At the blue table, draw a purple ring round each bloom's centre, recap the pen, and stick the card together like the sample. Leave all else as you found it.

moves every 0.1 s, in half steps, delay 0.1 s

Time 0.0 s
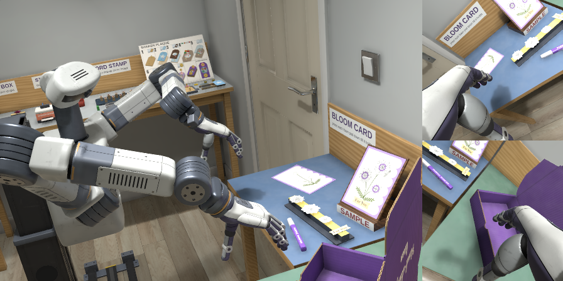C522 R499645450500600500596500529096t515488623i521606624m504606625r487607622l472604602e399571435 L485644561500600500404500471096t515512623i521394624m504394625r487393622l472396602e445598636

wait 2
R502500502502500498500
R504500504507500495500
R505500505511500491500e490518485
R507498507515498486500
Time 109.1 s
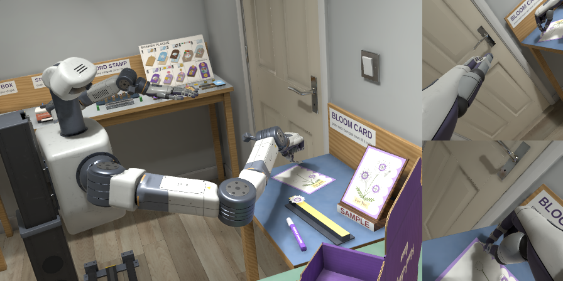C522 R545675614521593531551462577000t514541624i517551625m506545563r490543556l478542551e493649503 L442641678534594501406534498029t555396574i527357597m504347602r483355597l460377585e326629694

Rt505512495
R500502500
R498512498
R496520496
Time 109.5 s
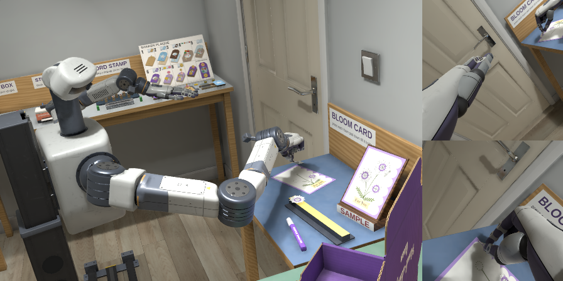C522 R544675614521593531551462577000t515541624i517551625m506545563r490543556l478542551e493649503 L442641679534594501406534498029t555396574i527357597m504347602r483355597l460377585e326629694

R493522491498500502500
R492520485494500503500
R494520485485500510500
R496522486478500515500
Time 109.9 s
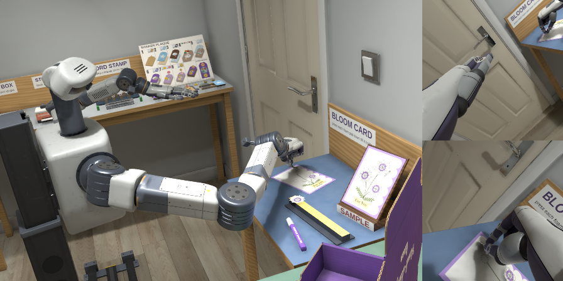C522 R543680611519594529552466578000t515541624i517551625m506545563r490543556l478542551e492650502 L442641679534594501406534498029t555396574i527357597m504347602r483355597l460377585e326629694

R499520494474500517500
R500522498472500517500
R500518500478500515500
R500518498485500510500
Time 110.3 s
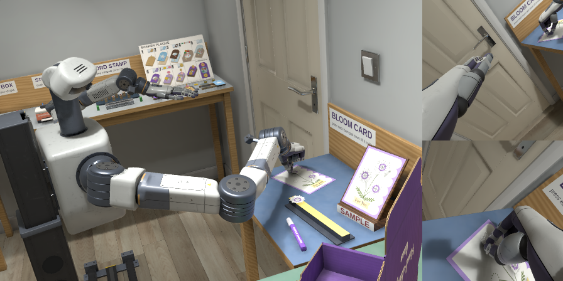C522 R542684610507599511555487583000t515541624i517551625m506545563r490543556l478542551e494646509 L442641679534594501406534498029t555396574i527357597m504347602r483355597l460377585e326629694

R500514498493500505500
R502514498
hold
hold
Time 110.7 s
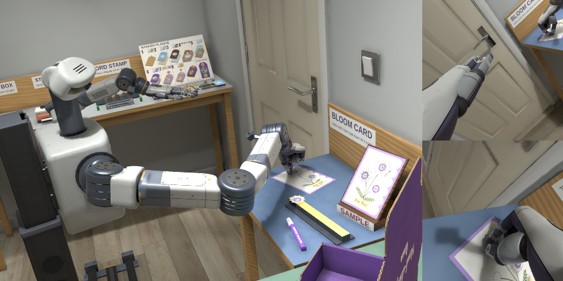C522 R542685610504600507555492583000t516541624i517550624m506545563r490543556l478542551e494646511 L442641679534594501406534498029t555396574i527357597m504347602r483355597l460377585e326629694

Rt500497500i500500501l501500500
Rt501494500i500499500
Ri500500499
Rt502495500i500501500
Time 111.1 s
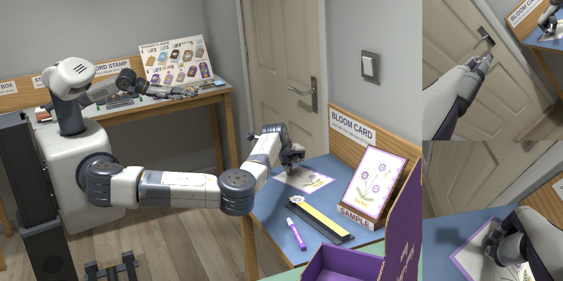C522 R542685610504600507555492583000t516535624i517549625m506545563r490543556l479542551e494646511 L442641679534594501406534498029t555396574i527357597m504347602r483355597l460377585e326629694

Rt502493500i500501500
Rt502491501
Rt501488501
Rt500488501
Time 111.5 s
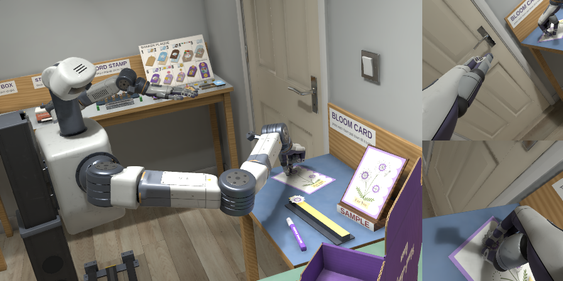C522 R542685610504600506555492583002t518531624i517549624m506545563r490543556l479542551e494646511 L442641679534594501406534498029t555396574i527357597m504347602r483355597l460377585e326629694

Rt499488501
Rt498488501
Rt498488500
Rt497490500
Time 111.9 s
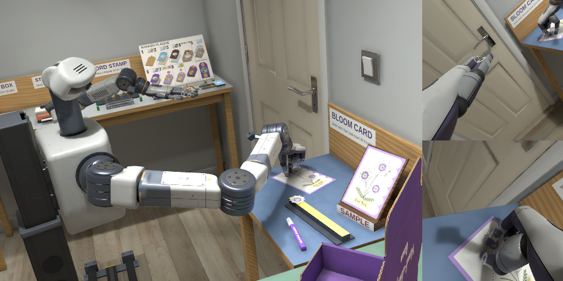C522 R542685610504600506555493583009t517523624i517550624m506545563r490543556l479542551e494645511 L442641679534594501406534498029t555396574i527357597m504347602r483355597l460377585e326629694

Rt498494500
Rt498501500
Rt499506500
R502504498
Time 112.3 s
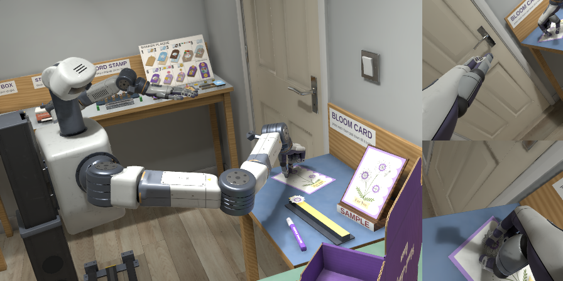C522 R542685609504600506555493583012t516520623i517550624m506545563r490543556l479542551e494645511 L442641679534594501406534498029t555396574i527357597m504347602r483355597l460377585e326629694

R504498498500500500500t498506500
R516490500498500502500t498506500
R528482499494500503500
R522488499t499497501
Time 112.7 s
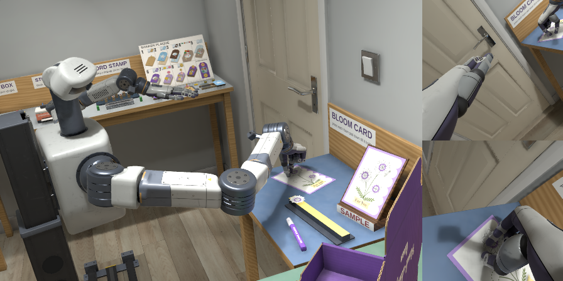C522 R544684609502600504555495583006t514527623i517550624m506545563r490543556l479542551e495644513 L442641679534594501406534498029t555396574i527357597m504347602r483355597l460377585e326629694

R510502499t499494501
R500516500t500493500
R500522500t500496500
R500520500
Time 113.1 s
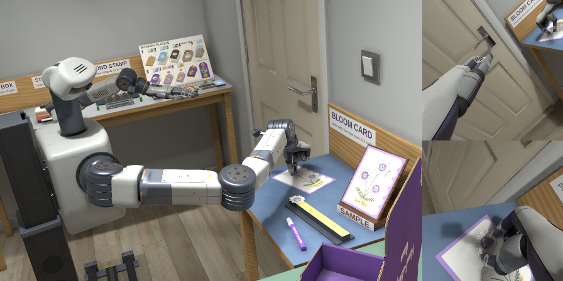C522 R546685609502600503555496583011t514522624i517550624m506545563r490543556l479542551e495645514 L442641679534594501406534498029t555396574i527357597m504347602r483355597l460377585e326629694

R500520500
Re500500500
hold
hold
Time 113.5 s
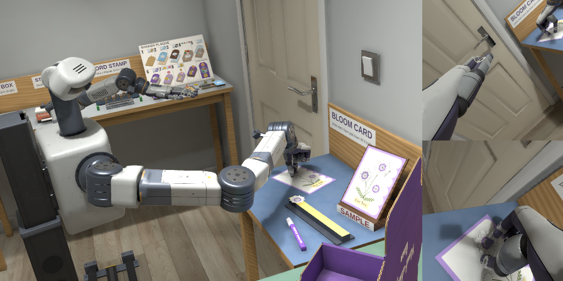C522 R546685609503600504555495583011t514520624i517548623m506545563r490543556l479542551e495644514 L442640678534594501406534498029t555396574i527357597m504347602r483355597l460377585e326629694

hold
R498510498t501509500i498513502m500498511r500497510l501498508
R498498498i497521502
R500480500i497523502
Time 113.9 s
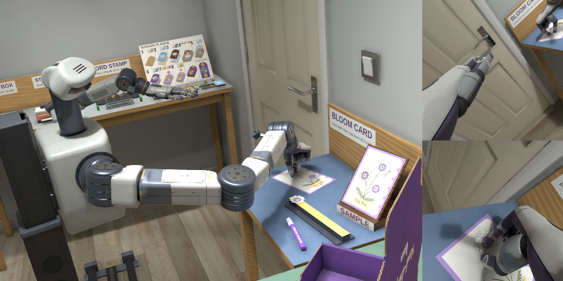C522 R546685609502600503555496583008t514527624i516556624m506543572r490540564l479540557e495644514 L442641678534594501406534498029t555396574i527357597m504347602r483355597l460377585e326629694

R500462498i498519501l500500502
R495448491i499502500
R489444475500504500500i500494500
R481454444504516496500l500499501
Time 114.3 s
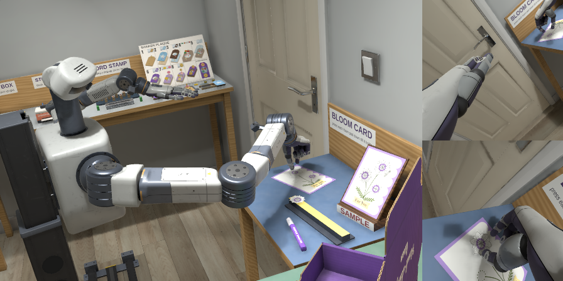C522 R545675607502600503556496583012t515529624i514569625m506543574r490540566l479540559e495640512 L442641679534594501406534498029t555396574i527357597m504347602r483355597l460377585e326629694

R476470416509528489500
R472484397512536484500i500498500
R470494395512540484500e468500383
R470500397510542485500i500499500
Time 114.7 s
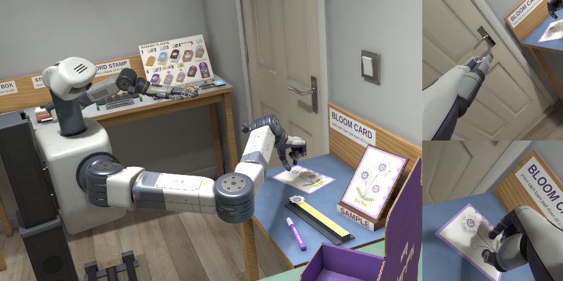C522 R540671587514599509573484566010t515529624i515565625m506543574r490540566l479539560e491640488 L442640678534594501406534498029t555396574i527357597m504347602r483355597l460377585e326629694

R470500397510542485500
R470502397512542484500
R470502399512542484500
R473506405511538487500
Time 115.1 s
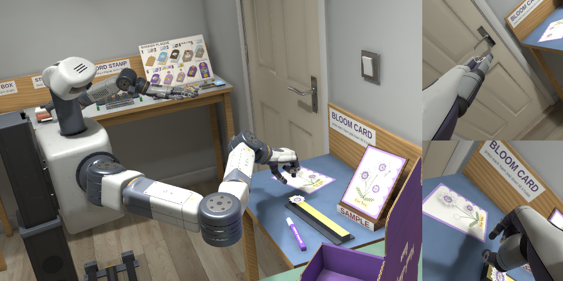C522 R534671565529595511587469539010t515529624i515565625m506543574r490540566l479539560e481641469 L442641679534594500406534498029t555396574i527357597m504347602r483355597l460377585e326629694

R476512416509534487500
R486520449505520493500
R496524480500508498500
hold
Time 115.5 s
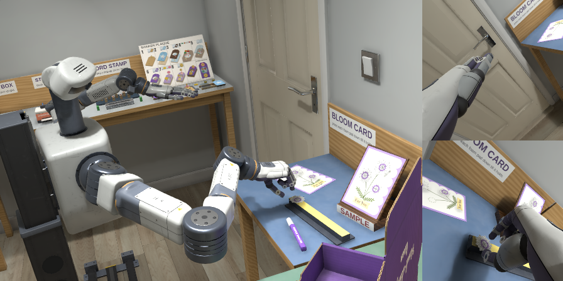C522 R531674553536593510590462523010t515529624i515565625m506543574r490540566l479539560e474641460 L442641679534594501406534498029t555396574i527357597m504347602r483355597l460377585e326629694

R500506502
hold
hold
R507512507
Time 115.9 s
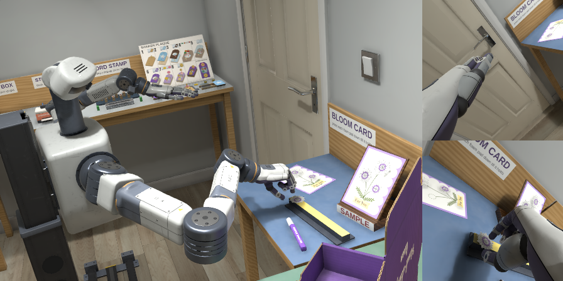C522 R531674553536593509590463523010t515529624i515565625m506543574r490540566l479539560e475642461 L442641679534594501406534498029t555396574i527357597m504347602r483355597l460377585e326629694

R514522513
R513524511
R509520507
R504514504
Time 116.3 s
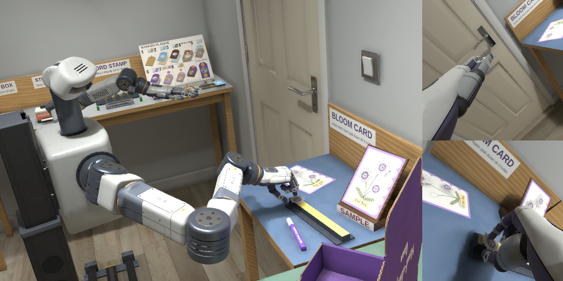C522 R533679555536593509590463524010t515529624i515565625m506543574r490540566l479539560e476644463 L442641679534594501406534498029t555396574i527357597m504347602r483355597l460377585e326629694

R500508502
R500504500
hold
hold
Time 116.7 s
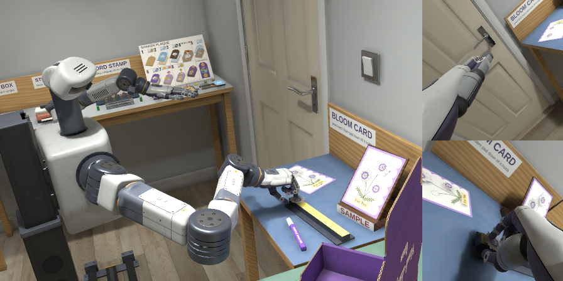C522 R534680556536593509590463523010t515529624i515565625m506543574r490540566l479539560e476644463 L442641679534594501406534498029t555396574i527357597m504347602r483355597l460377585e326629694

hold
Rt500504500i500495500
R502500502
R504500502t500504500i500495500
R506498501t500503500i501495500e502494500
R506498501t500503500i501495500e502494500
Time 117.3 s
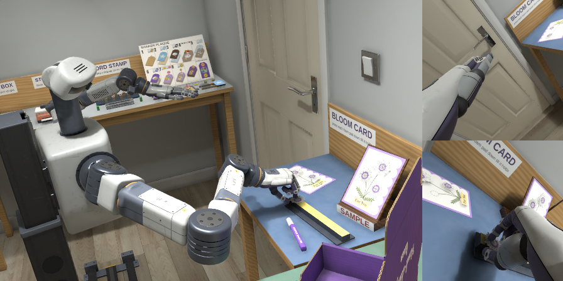C522 R534680556536593509590463523004t515533624i515560626m506543574r490540566l479539560e476644463 L442641679534594501406534498029t555396574i527357597m504347602r483355597l460377585e326629694

R506496499t500504500i501494500e502494502
R504496500t500504500i501494500
R502496500t500499500i501494499
Rt500503499i500496498l500500499
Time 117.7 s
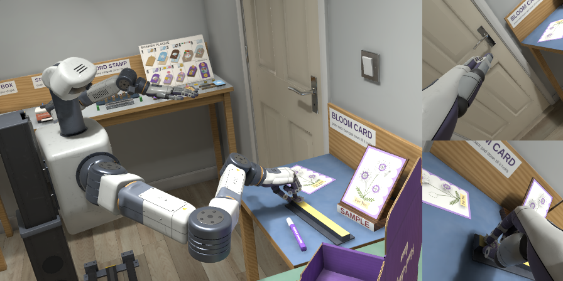C522 R535679556536593509590463524000t515536624i517554626m506543574r490540566l479539560e477643463 L442641679534594501406534498029t555396574i527357597m504347602r483355597l460377585e326629694

Rt500505498i500495497m500500497r500500497l501500497
Rt500507498i500497498
Ri501496499m500500497r500500497l501500497
Rt501505499m500500497r500500497l500500497
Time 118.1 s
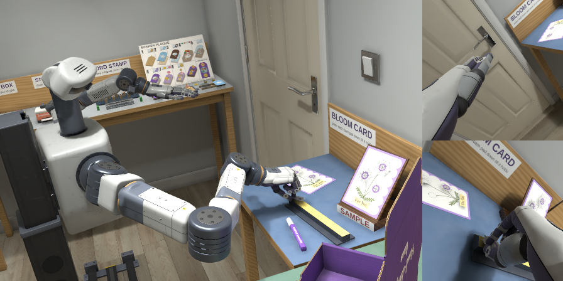C522 R535679556536593509590463523000t515539623i517551624m506543571r490540563l479539557e477643464 L442641679534594501406534498029t555396574i527357597m504347602r483355597l460377585e326629694

Ri501495499m500500497
Rm500500497r500500497l500501498
R500498500t501505499i501494498m500500497r500501497l501501498
Rt501506498i501494498m500500497
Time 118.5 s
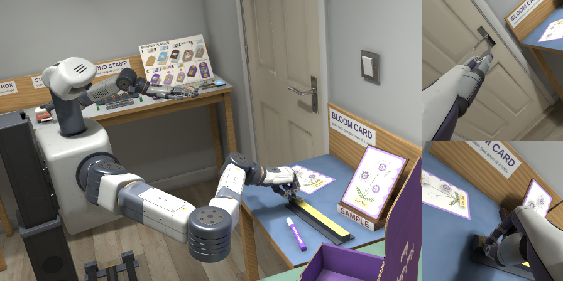C522 R535679556536593509590463523000t515539624i517551625m506543568r490540560l479540554e477643464 L442641679534594501406534498029t555396574i527357597m504347602r483355597l460377585e326629694

R500496500t501507498i501493498m500500497r500501498l500501498
R500494500m500501498r500501498
R500492500t501507498i501492497m500501498
R500492500t501508498i501492497r500501499l500501499
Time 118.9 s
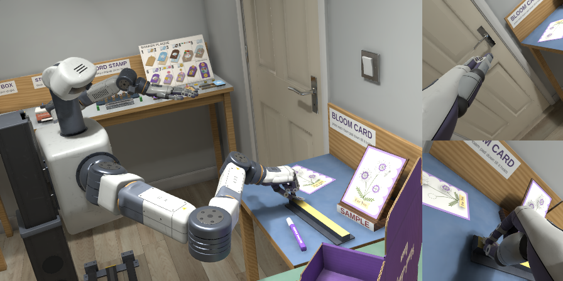C522 R535678556536593509590463523000t515539624i517550625m506544564r490541557l479541552e477643464 L442641679534594501406534498029t555396574i527357597m504347602r483355597l460377585e326629694

R500488500t501509497i501492497m500501499
R500484500r499501499
R500478500i501491497r499501499
R500474500t501509497
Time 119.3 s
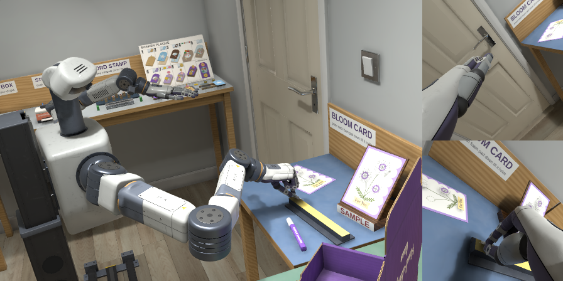C522 R535675556536593509590463524000t515540624i517551625m506545563r490542556l478542551e477642464 L442641679534594501406534498029t555396574i527357597m504347602r483355597l460377585e326629694

R500472500i502490496r500501499
R500472500t501510497i502490496
R500482500
Ri502489496
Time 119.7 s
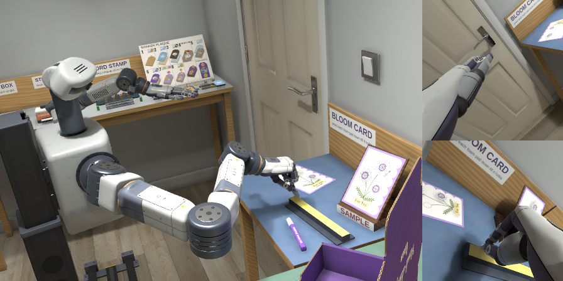C522 R535669556536593509590463523000t515540624i517550625m506545563r490543556l478542551e477640464 L442641679534594501406534498029t555396574i527357597m504347602r483355597l460377585e326629694

Rt502511496
Ri501488495
R500498504t502511496
R500490520500498500500t502512496i501488495
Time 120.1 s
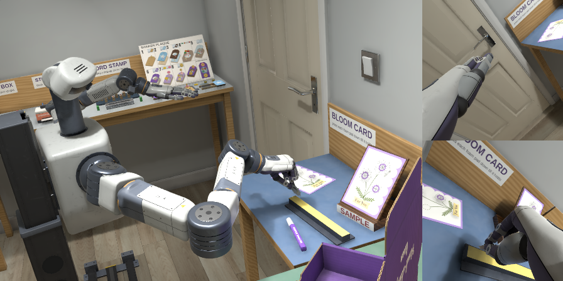C522 R535669556536593509590463523000t515540624i517550625m506545563r490543556l478542551e477640464 L442641679534594501406534498029t555396574i527357597m504347602r483355597l460377585e326629694

R501482544500492500500
R510488571500484500500
R519498590500478500500e537506562
R523506598500476500500t502513495e535506562
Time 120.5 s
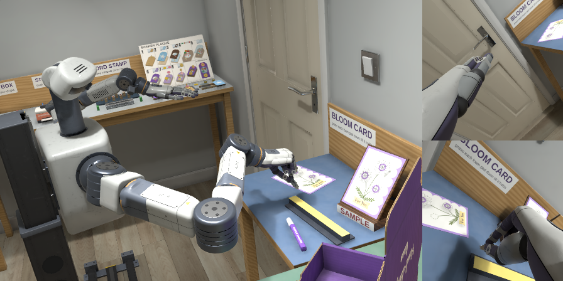C522 R536666567535593512588463531000t515540624i517550625m506545563r490543556l478542551e484641473 L442641679534594501406534498029t555396574i527357597m504347602r483355597l460377585e326629694

R524506600502474500500e532508565
R523506598502474500500e528510565
R521508598500474500500t503512495i503486494e526508569
R520518586500476500500e519510560
